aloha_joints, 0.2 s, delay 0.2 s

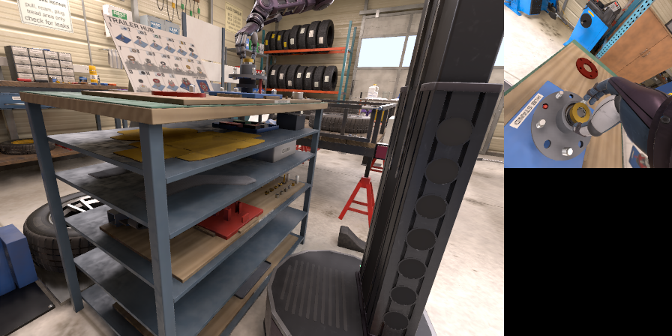R joints 71 62 -94 105 101 -42 -37, 439 -168 1014, -5 2 -100, 35 94 0, 44, tips 13 11 105, 20 68 106, 5 68 106, -8 34 55, -18 33 50. Torso joints 821. Base. Camera 131 707 891, 28 -91 -30, -95 -31 5
[1.244, 1.083, -1.639, 1.833, 1.758, -0.727, -0.652, 0.55, 0.013, 0.011, 0.105, 0.020, 0.068, 0.106, 0.005, 0.068, 0.106, -0.008, 0.034, 0.055, -0.018, 0.033, 0.050, 0.821, 0.000, 0.000, 0.000]

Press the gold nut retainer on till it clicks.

[1.255, 1.104, -1.646, 1.884, 1.679, -0.696, -0.600, 0.44, 0.013, 0.017, 0.105, 0.020, 0.062, 0.106, 0.006, 0.061, 0.106, -0.008, 0.034, 0.056, -0.018, 0.033, 0.049, 0.821, 0.000, 0.000, 0.000]
